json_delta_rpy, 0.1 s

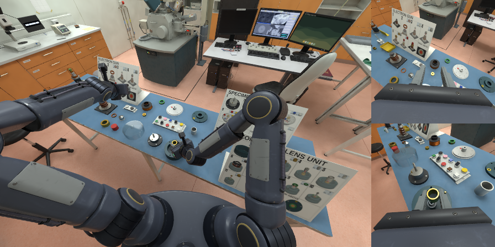R 420 112 86, 60 55 -59, 67 -74 -1, 28. L 566 386 328, 80 15 -58, 18 -98 -1, 40. Base. Camera 49 10 726, 63 7 -77, 11 -99 0

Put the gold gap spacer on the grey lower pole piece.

{"right": {"position": {"x": 0.3, "y": -0.6, "z": -2.6}, "grip": 0.00}}
